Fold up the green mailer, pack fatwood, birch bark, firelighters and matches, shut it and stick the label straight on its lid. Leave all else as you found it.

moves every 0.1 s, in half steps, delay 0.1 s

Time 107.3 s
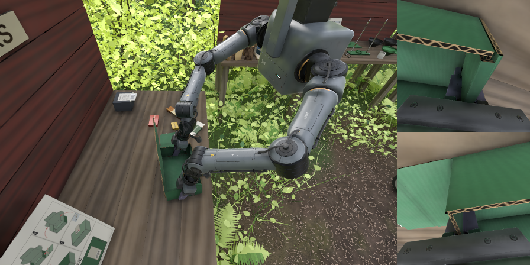C546 R473713415466594493523501403007e512618486 L485713354471595493523500403013e567612334

hold
hold
L502502500500500500527
hold
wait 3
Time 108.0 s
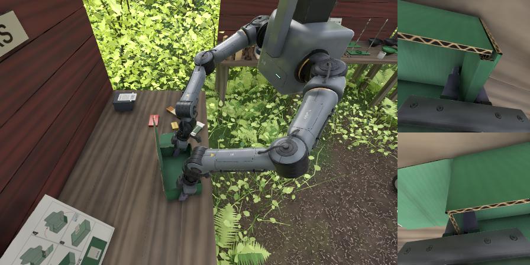C546 R473713415466594493523501403007e512618486 L485713354471595493523500403035e567612334

hold
hold
L502508502499502508500
L504514503498502510500
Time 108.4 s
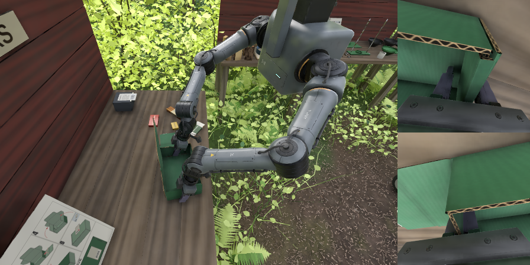C546 R473713415466594493523501403007e512618486 L485712354468595493522500402040e568612333

L508508503
L506496503
L502492502
hold
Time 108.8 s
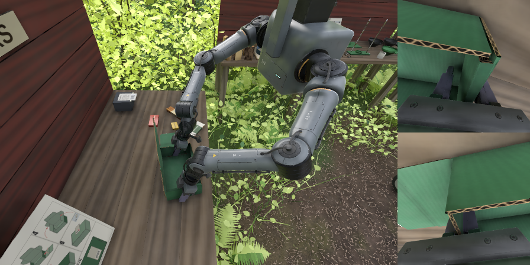C546 R473713415466594492523500403007e512618487 L485711355467594493522500402040e569611332

hold
hold
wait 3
L500500498
hold
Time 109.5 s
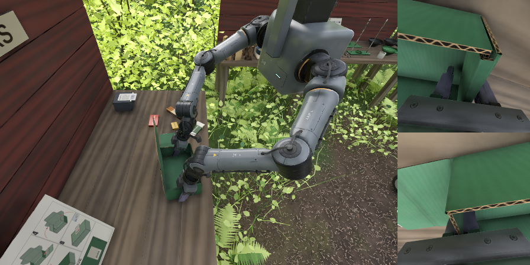C546 R473713415466594492523500403007e512618487 L484711354467594493522500402040e569611332

hold
hold
L502506502
R499530506498500502518 L502510502
hold
